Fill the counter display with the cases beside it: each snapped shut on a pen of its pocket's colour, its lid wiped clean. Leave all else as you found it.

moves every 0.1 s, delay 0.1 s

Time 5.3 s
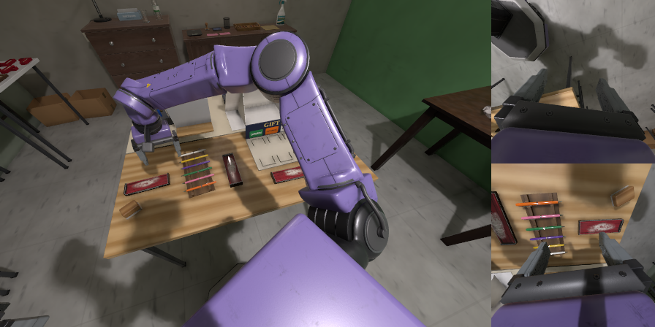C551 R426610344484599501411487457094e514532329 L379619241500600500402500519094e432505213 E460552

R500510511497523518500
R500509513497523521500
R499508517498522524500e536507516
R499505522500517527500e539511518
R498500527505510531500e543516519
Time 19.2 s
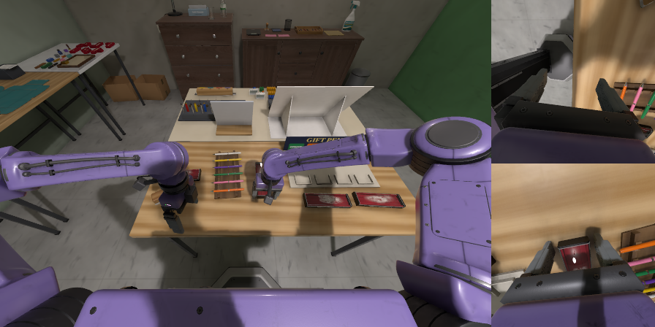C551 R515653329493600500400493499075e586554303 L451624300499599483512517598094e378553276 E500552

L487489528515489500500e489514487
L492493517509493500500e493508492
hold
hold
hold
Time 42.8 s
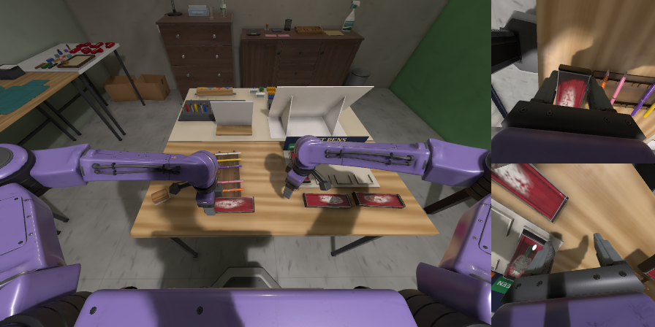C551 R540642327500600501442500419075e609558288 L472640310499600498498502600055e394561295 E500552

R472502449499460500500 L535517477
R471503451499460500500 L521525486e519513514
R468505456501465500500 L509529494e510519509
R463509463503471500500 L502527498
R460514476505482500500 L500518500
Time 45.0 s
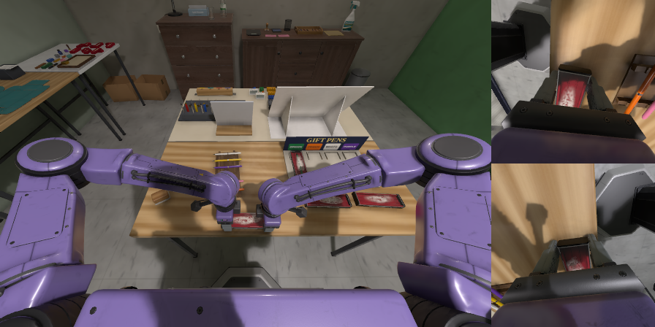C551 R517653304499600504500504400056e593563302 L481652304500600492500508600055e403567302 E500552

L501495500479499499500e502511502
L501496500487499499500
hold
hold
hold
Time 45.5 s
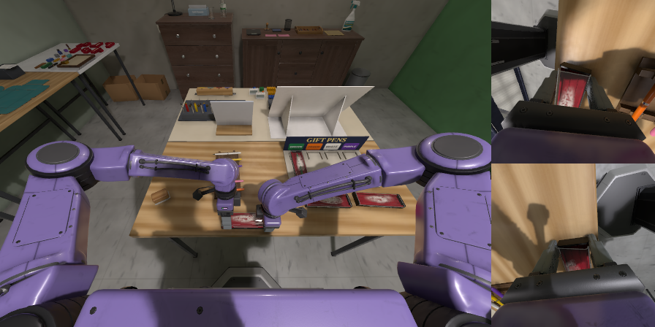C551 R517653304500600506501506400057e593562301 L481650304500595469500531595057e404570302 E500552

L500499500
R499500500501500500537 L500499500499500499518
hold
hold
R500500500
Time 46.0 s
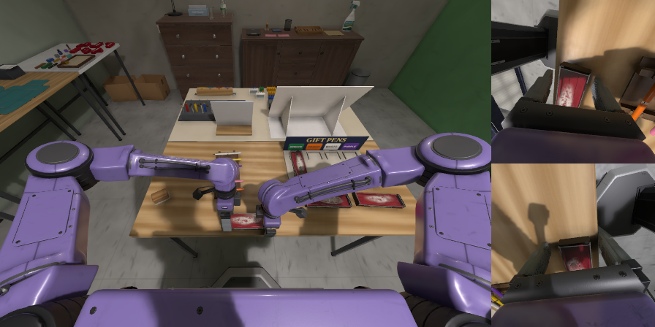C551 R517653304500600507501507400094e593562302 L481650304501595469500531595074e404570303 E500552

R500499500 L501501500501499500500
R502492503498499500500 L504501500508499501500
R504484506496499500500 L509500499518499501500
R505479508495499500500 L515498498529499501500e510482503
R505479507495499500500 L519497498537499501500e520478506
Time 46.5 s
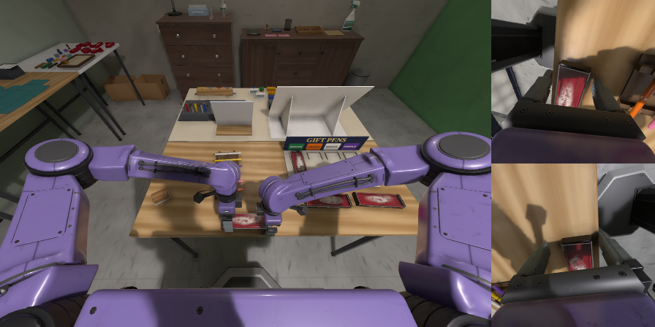C551 R517650305500600504501504400094e594561301 L483650304500598480499520598074e405568303 E500552

R504486505496499500500 L519496499541499501500e533474508
R502492503 L518495500542499501500e546473510
L516495500539500500500e553475509
L514494501534500499500e553482507
L509496504522500499500
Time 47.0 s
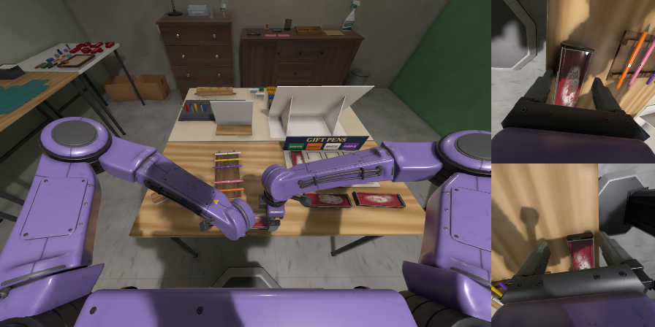C551 R518645307500600500502500400094e596559299 L490648304498593537498463593074e419558306 E500552

L504497508
L501496509
L500492507501500500500
L500487505
L500484504
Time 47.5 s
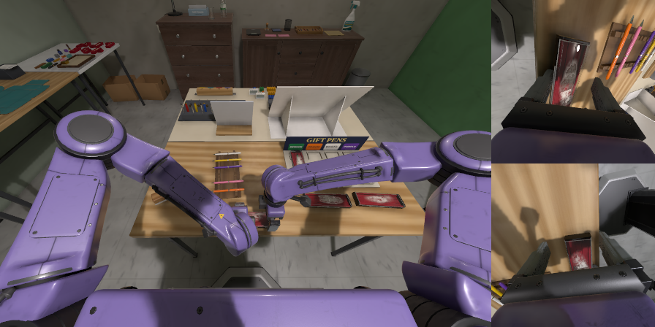C551 R518645307500600500502500400094e596559299 L492646306499587550498450587075e427554306 E500552

L500482506
L500482508499500500500e488492495
L499483512497500500500e483495495
L500485516493500500500e478500496
L499488522488500500500e474505496
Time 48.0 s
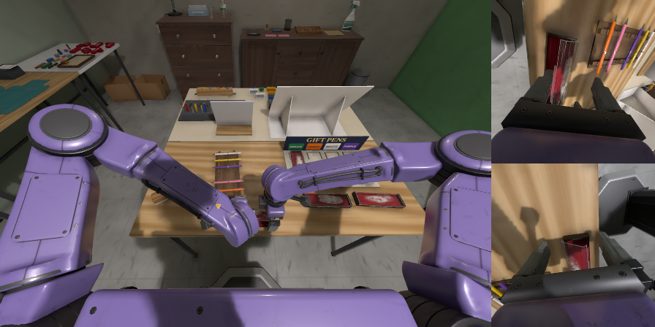C551 R518645307500600500502500400094e596559299 L492639310499587549498451587075e423550305 E500552

L500492526483500500500e474510497
L499497531478500500500e476515498
L499499532474500499500e483519500
R500500500 L497494524473499499500e486516500
L492488515476499499500
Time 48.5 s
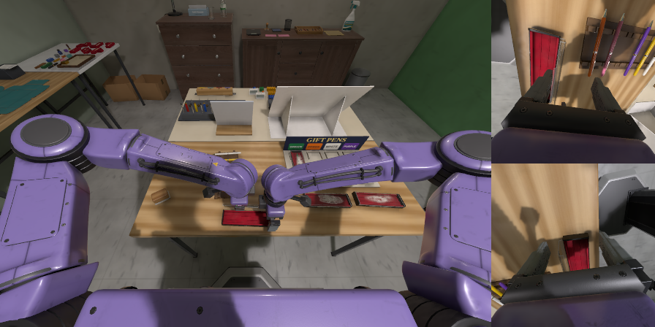C551 R518645307500600500502500400094e596559299 L492636321499598521497479598075e414555304 E500552

L477487517483498499500
L463492525490496499500
L457501530495495499500
L462509527497496500500e477512492
L476515517
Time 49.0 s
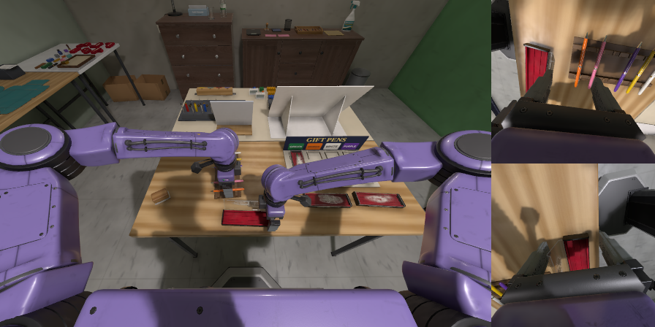C551 R519645307500600500502500400094e596558299 L479634332501600500492500600074e403559300 E500552

L489516508
L498512501
hold
hold
hold
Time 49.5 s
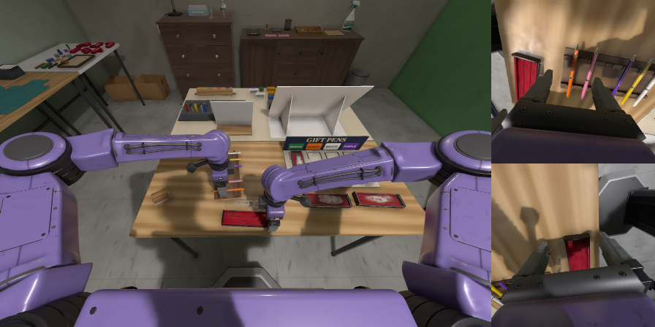C551 R518645307500600500502500400094e596559299 L476638334500600500492500600074e402562300 E500552

hold
L500507500500500500460
L500514499500500500460
L500521498500500500460
L501522498500500500486
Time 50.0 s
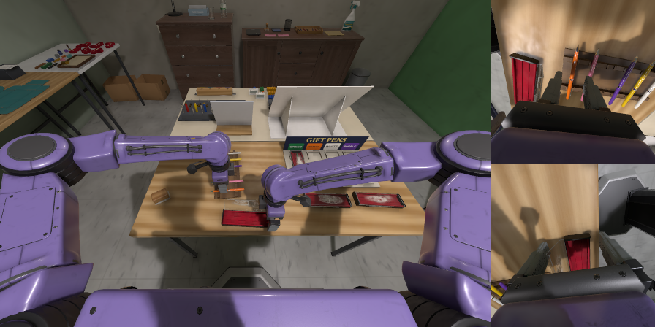C551 R518645307500600500502500400094e596559299 L476641333500600500491500600033e402563301 E500552

L501521498e502513503
L501519498
L500513498
L500507499
hold
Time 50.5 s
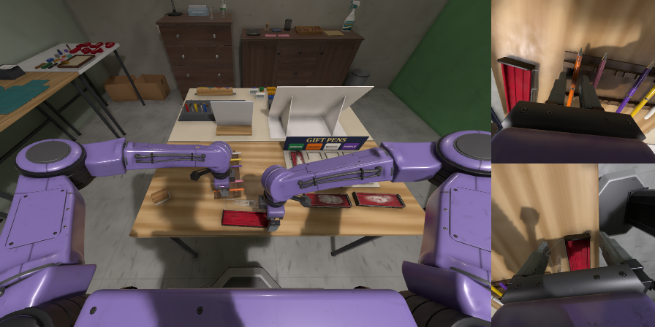C551 R518645307500600500502500400094e596559299 L476649333500600500492500600028e403567302 E500552

hold
hold
L500500500500500500472
hold
hold
hold
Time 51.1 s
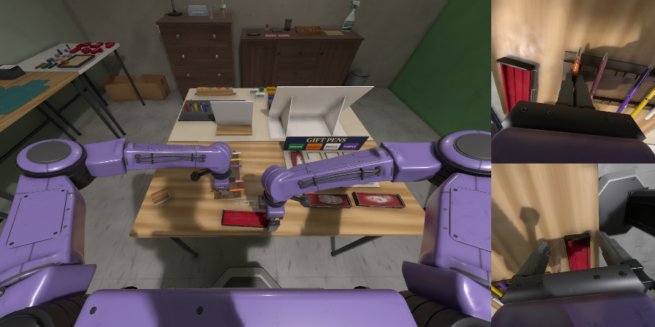C551 R518645307500600500502500400094e596559299 L476649333500600500492500600007e403568302 E500552

L500498500
L500484500
L500466498
L503450491500502500500e493473492
L506445480500503500500e494472491
L513458461500506500500e497477493
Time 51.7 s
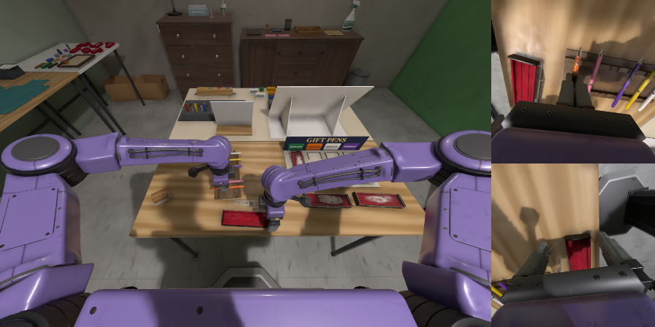C551 R518645307500600500502500400094e596559299 L476640332500600500492500600007e402562300 E500552

L518477447500509500500e501483496
L519496443499510500500e507492501
L518508451499509500500e509497504
L517519464e515506509
L518529476500502500500
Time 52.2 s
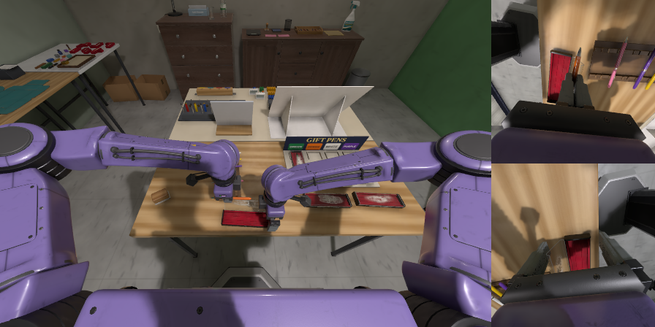C551 R518645307500600500502500400094e596559299 L483630313500600501503499600007e402556299 E500552

L520533486504501500500
L521533493508500499500
L518529497509500499500e522513511
L514526499508500499500
L508523499
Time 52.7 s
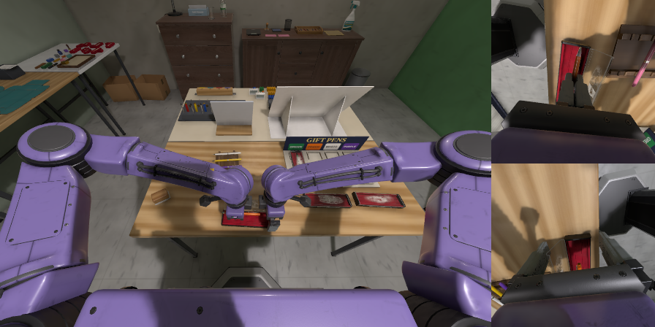C551 R518645307500600500502500400094e596559299 L491643307500600507505493600007e412560304 E500552

L504520500
L501513500
hold
hold
hold
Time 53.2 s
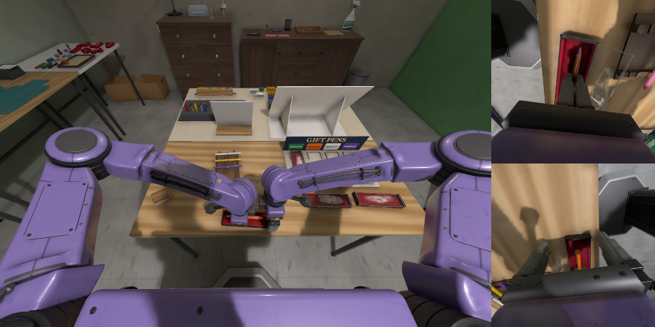C551 R518645307500600500502500400094e596559299 L493651307500599511505489599007e415564306 E500552

L500500500500500500510
L500500500500500500507
L499498499
L497488497500499500500
R500499499 L492478493499497500500e488487494
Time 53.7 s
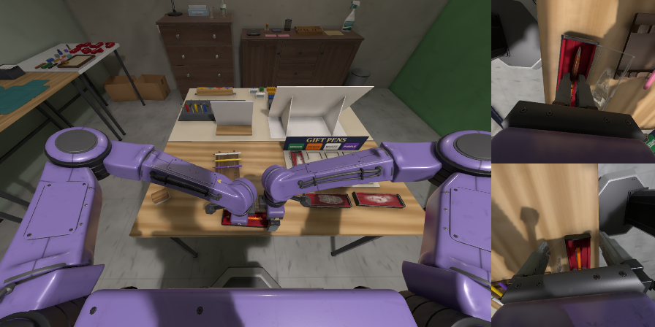C551 R518645307500600500502500400094e596559299 L493651307500599511505489599014e415564306 E500552

R499495493500502500500 L475473486495497500500e469485486
R498490486500504500500 L455477478490498500500e451492477
R497489478500505500500 L441485469482500501500e438499469
R495491473 L438493463475500501500e438508465
R488496470496502500500 L448498464474501501500
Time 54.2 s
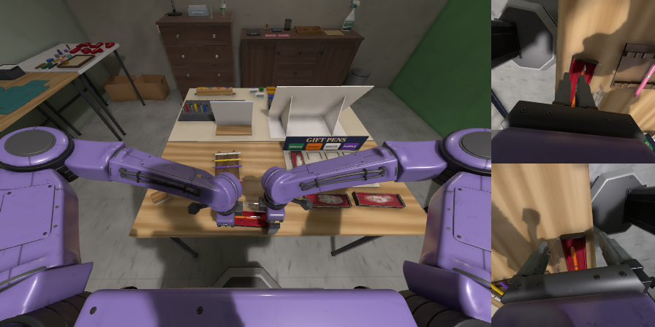C551 R518642302500600500498500400094e596556298 L478642298500600498503502600014e396560296 E500552

R480499471492501500500 L462499471478500501500
R469502474486500500500e469506518 L478500482487500501500
R462504478484500500500e465513521 L489500492493500501500
R466508484486500501500 L497501497
R477511490490500501500
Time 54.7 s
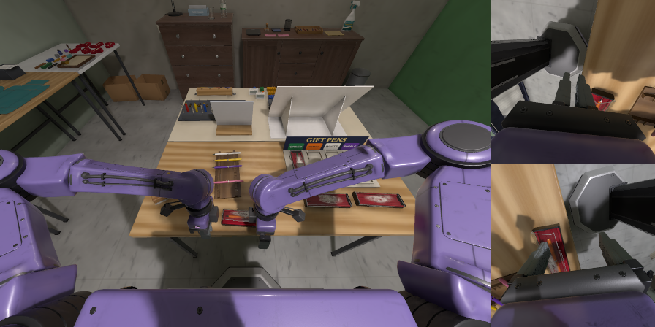C551 R507642291500599485497485401094e584558305 L465641289500597475503525597014e387562290 E500552

R489515495
R496517498
R499514499
R500511499
R501499499
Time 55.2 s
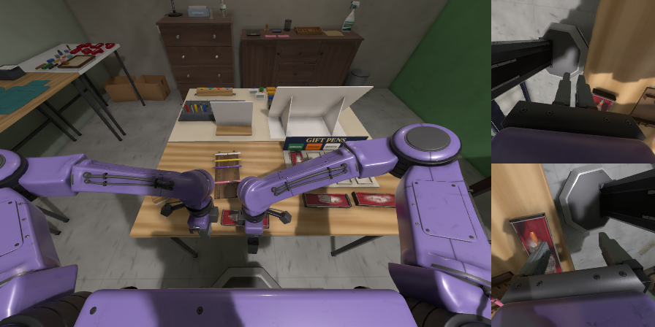C551 R502646290499598481497481402093e580561307 L465642289499597474503526597014e387563291 E500552

R501488503498500500500
R499488518504500500500e502494498
R496495534511500500500e498495500
R495508543515500500500e492500502
R495518542515500499500e489504504
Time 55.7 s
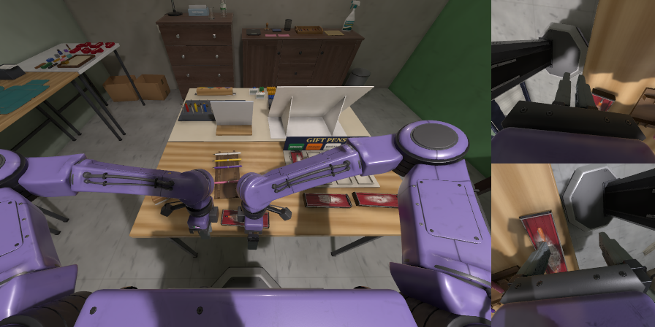C551 R502644294500599486497486401094e581559306 L466641289499597474503526597014e387563290 E500552

R497523530511500500500
R499524515
R500518504
hold
hold
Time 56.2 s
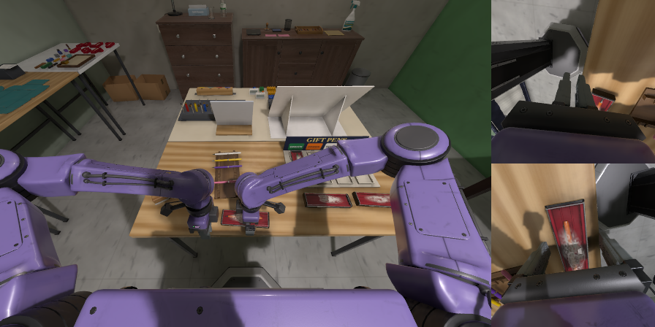C551 R501652305500600500497500400094e577561308 L466641289500597474503526597014e387562290 E500552

hold
hold
R500500499500500500460
R500500499500500500460
R500500500500500500460
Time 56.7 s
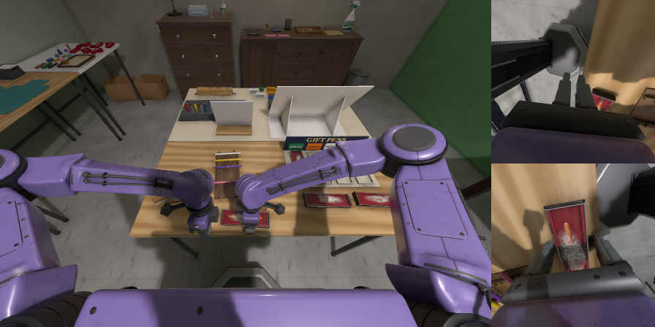C551 R501653305500600500497500400057e577562308 L466641289500597474503526597014e387562290 E500552

R500500500500500500490
R500500500500500500490
R500500500500500500490
R500491500
R500476500e505487496
R509465506500505500500e514480491
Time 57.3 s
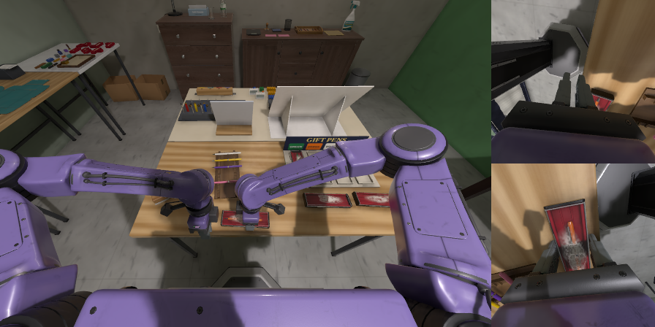C551 R501652305500600500497500400057e577561308 L466641289500597474503526597014e387562290 E500552

R523464516500513499500e528480486
R540474528500522499500
R552485537500528500500
R558495541500532500500e545498476
R560499542500533500500e543502475
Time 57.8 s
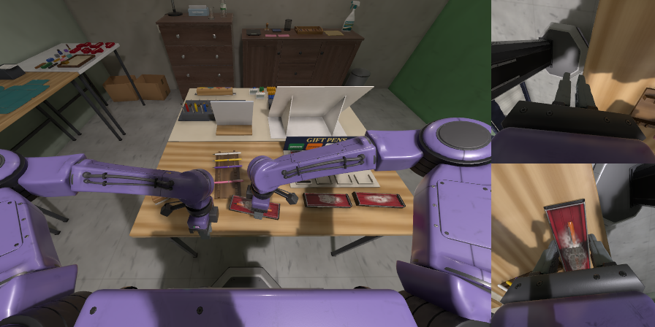C551 R511640313500600500477500403057e589554302 L466641289500597474503526597014e387562290 E500552

R561500542500534499500e537503476
R561500542500533499500e532504477
R561500543500534499500e527504479
R561500543500533500500e522505482
R561500543500534500500e518506485
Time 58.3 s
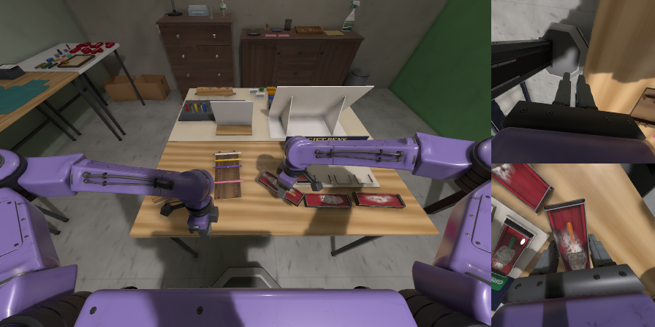C551 R539640333500600500430500429057e607556290 L466641289500597474503526597014e387562290 E500552

R561500543500533499500
R560500542500533499500
R559500541501532499500
R555500539501531499500e503504498
R550501535501529499500e500506502
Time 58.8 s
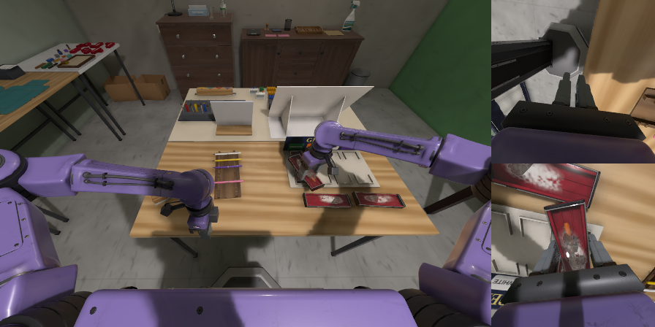C551 R562640349500600499406499465057e611557287 L466641289500597474503526597014e387562290 E500552

R541504528500524500500
R530509521500517500500
R518513513500509500500
R509514507501504499500
R503512503
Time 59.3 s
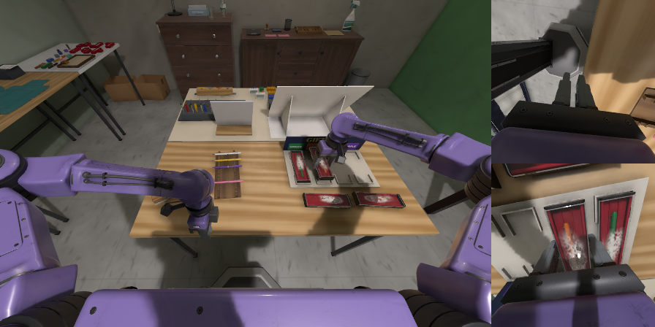C551 R579643361500600499400500498057e610561289 L466641289499597474503526597014e387562290 E500552

hold
hold
R500500499
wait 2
R500501499
R500503499500499500500
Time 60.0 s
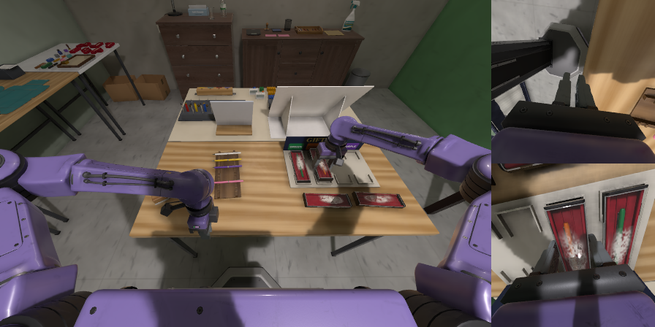C551 R580646362500600500400500498057e610561289 L466641289500597474503526597014e387562290 E500552

R500507499
R500510499
R500511499
R499509500
R499505500
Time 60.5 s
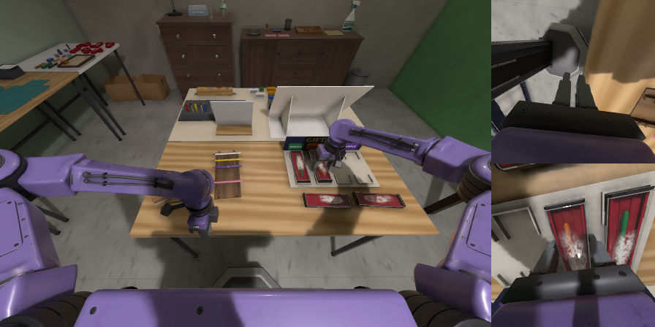C551 R580649361500600500400500498057e609562289 L466641289499597474503526597014e387562290 E500552

hold
R500501500
hold
hold
R500501500499500500519
hold
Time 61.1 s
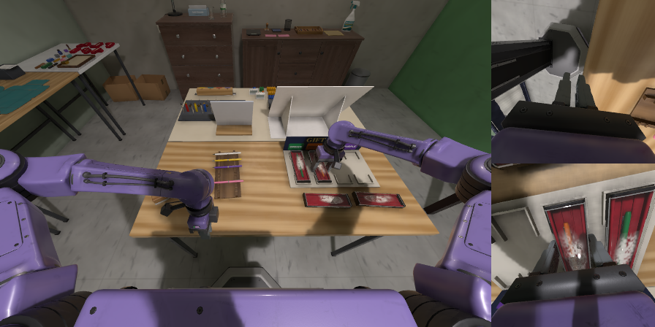C551 R580650362500600500400500497057e609563290 L466641289500597474503526597014e387562290 E500552

hold
hold
R500497499
R501484497
R503471494500498500500e509490488
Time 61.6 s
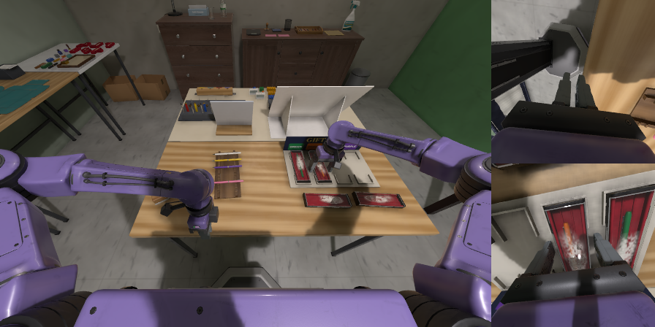C551 R580650361500600500400500497076e609563290 L466641289500597474503526597014e387562290 E500552

R506469488500488500500e514492483
R509478481500476500500e519499478
R512490474500466500500
R514497470500461500500
R515501467500460501500
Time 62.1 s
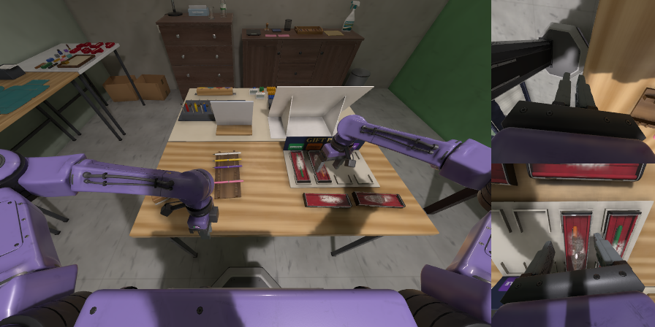C551 R583640355500600500405500470076e617561280 L466641289500597474503526596014e387562290 E500552

R515502466500459500500
R515502466500459500500
R515502466499459500500
R516502465499460500500
R516502466499460500500
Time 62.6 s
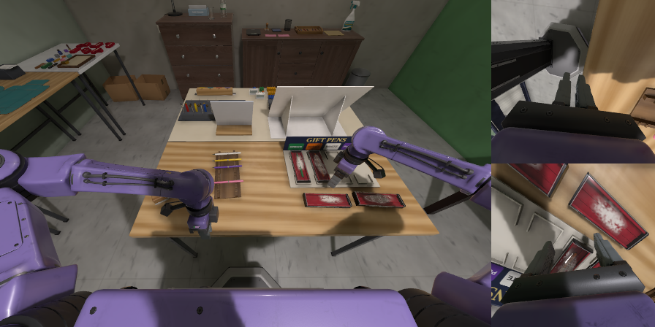C551 R589641342500600500434500425076e625565268 L466641289500597474503526597014e387562290 E500552

R516502466500460500500
R515502468500462500500
R512502472500467500500
R509502478499474500500
R505501487499484500500
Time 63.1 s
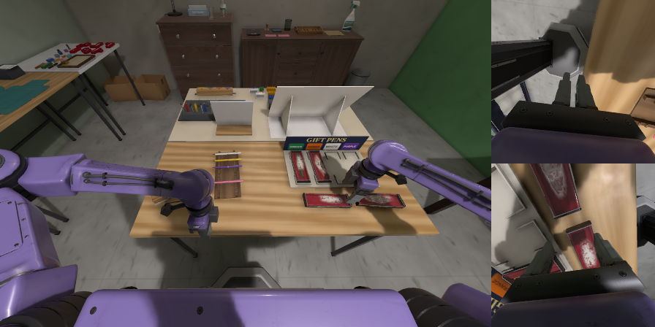C551 R595642328500600500484500401076e630572253 L466641289500597474503526597014e387562290 E500552

hold
hold
hold
R501510500502500500500
R501521500505500500500
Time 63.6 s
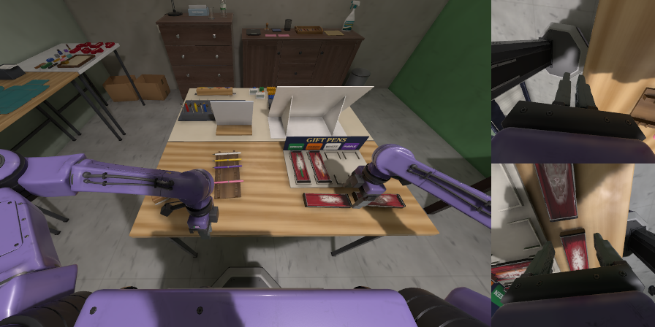C551 R597642325500600500499500400076e631574249 L466641289500597474503526597014e387562290 E500552

R501529499506499500500
R501529499506499499500
R500519500
R500510500
hold
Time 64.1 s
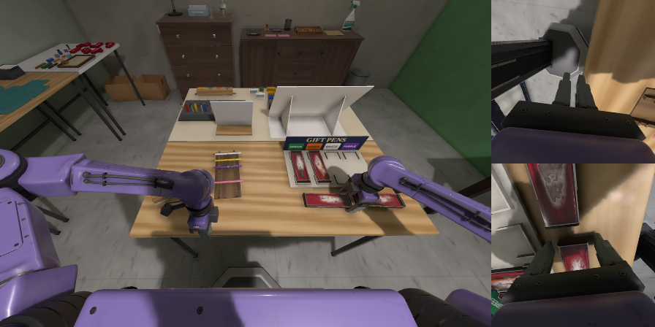C551 R597652324500600506500506400076e631576247 L466641289499597474503526597014e387562290 E500552

hold
hold
R500500500500500500460 L500500500500500500540
R500500500500500500460 L500500500500500500540
R500500500500500500460 L500500500500500500540
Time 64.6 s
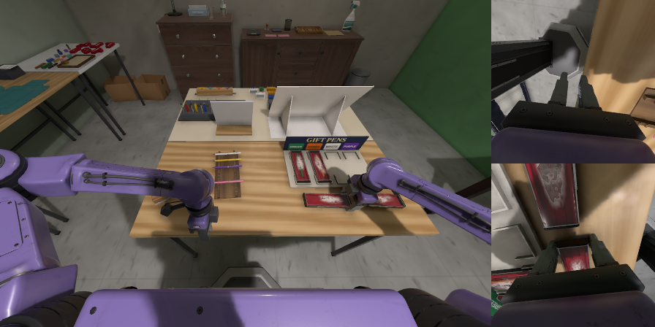C551 R597653325500600507500507400056e631576247 L466641289499597474503526597038e387562290 E500552

R500500500500500500490 L500500500500500500522
R500500500500500500490
R500500500500500500490
R500491500 L502500503501500500500
R499476500 L506500507502500500500
R488465498 L513500514504500500500
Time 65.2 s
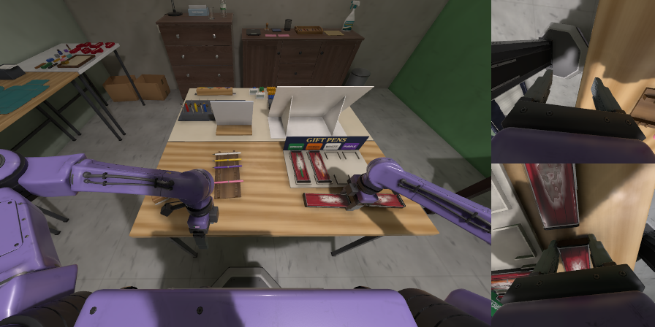C551 R597652324500600507500507400056e631576247 L466641289499597474503526597075e387562290 E500552

R469464495 L520501520506499500500
R448474492 L524501525508499500500e522499517
R435485491 L526502528508499500500
R429495489500499501500e492482538 L527501529508499499500
R427499489e488479544 L527501528508499499500
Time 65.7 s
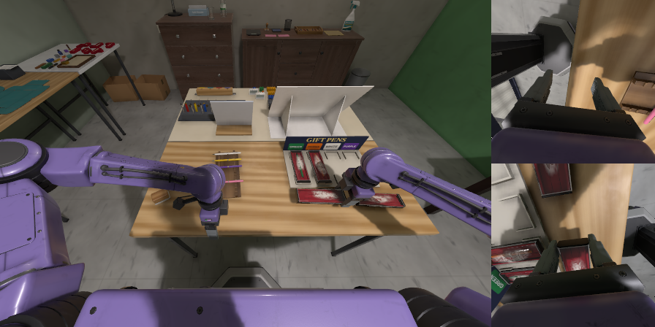C551 R583640322501600507500507400056e631573251 L473642297499598482502518598075e395561296 E500552

R426500488e482480551 L527501527509499499500
R426500488 L527501527509499500500
R432503489 L525501526508499500500
R443509491 L522501523507499500500
R459516494 L518501519506499499500
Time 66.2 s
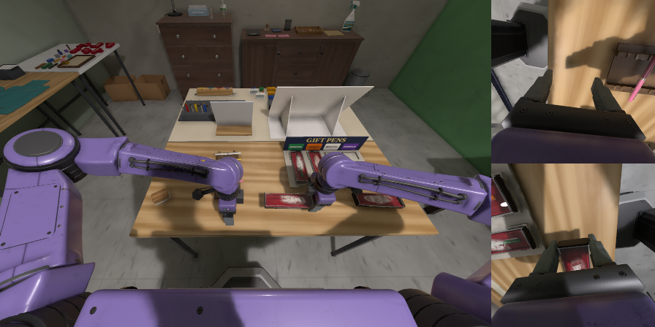C551 R553640317501600507500507400056e622564272 L485643309499600494500506600075e406561302 E500552

R475523496 L514500514505499499500e512504505
R488528498 L518502509
R496529499 L528506505500500500500
R499523500e497512506 L539511502
L544515500498500500500
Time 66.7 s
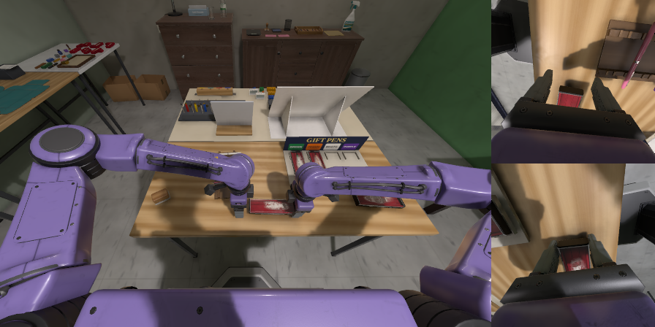C551 R542650316500600507500507400056e615563284 L493643315500600500499500600075e414562306 E500552

L536518500
R500500500 L522521499e521516505
L509519499
hold
hold
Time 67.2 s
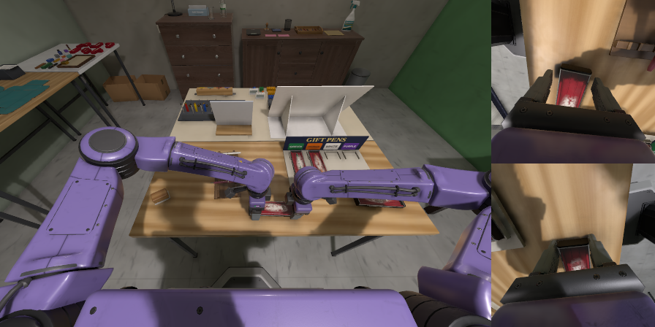C551 R542652316500600507500507400056e614565284 L506650315500600498499502600075e428566309 E500552

hold
hold
R500500500 L499500500500500500460
L499500500500500500460
L500500500500500500460
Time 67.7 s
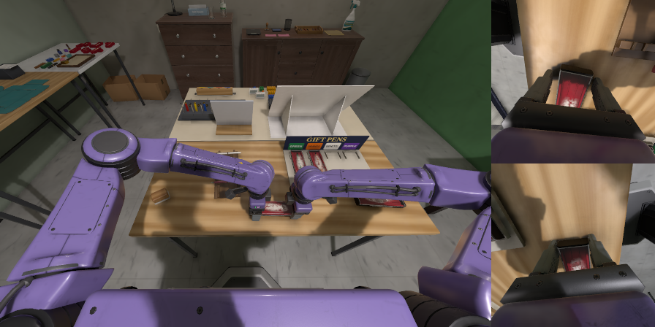C551 R542652316500600507500507400056e615565284 L506651315500600498499502600073e428567309 E500552

L500500500500500500490
L500499500497500500490
L500498500493500500490
L500497500488500500500
L500496499483499500500
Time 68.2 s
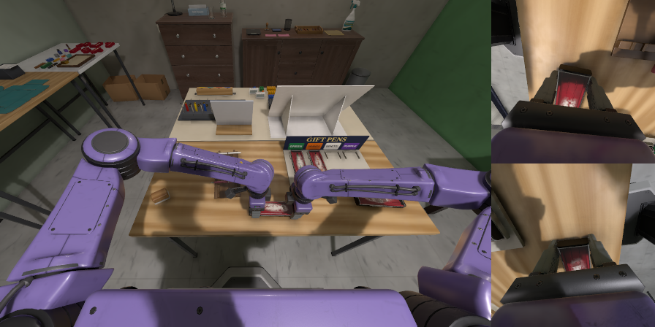C551 R542652316500600506500506400056e614565284 L506651316500600497500503600055e428567309 E500552

L500495499479499499500
L500495499478499499500
L500496500484499500500e503513501
hold
L501499499496499500500
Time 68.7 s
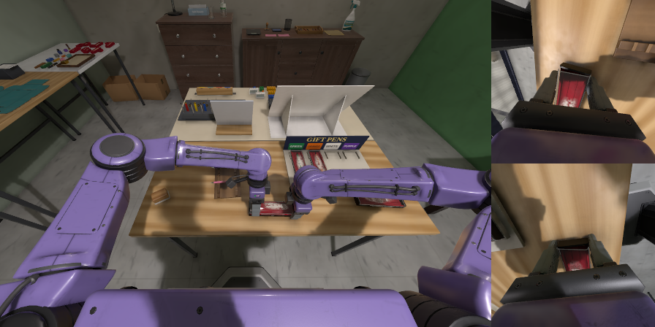C551 R542652316500600506500506400057e614565285 L506649316499596472500528596056e429571310 E500552

L500500499
hold
hold
R500500501501500500537 L500499500499499500518
hold
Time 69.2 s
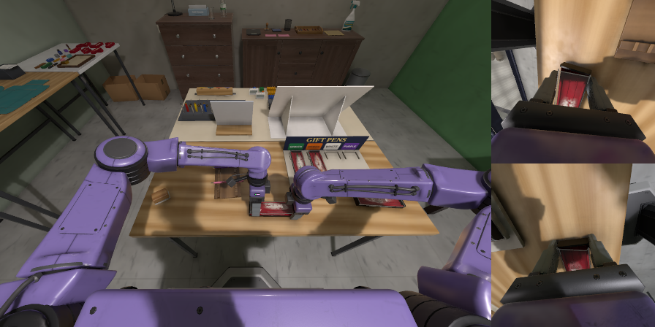C551 R542653316500600506501506400057e614565285 L506650315499595470500530595057e429573310 E500552

R500500500
hold
R500495500499500500500 L502501500504501499500
R501488503497501500500 L506500500513501499500
R502481504496502500500 L511500499524502499500
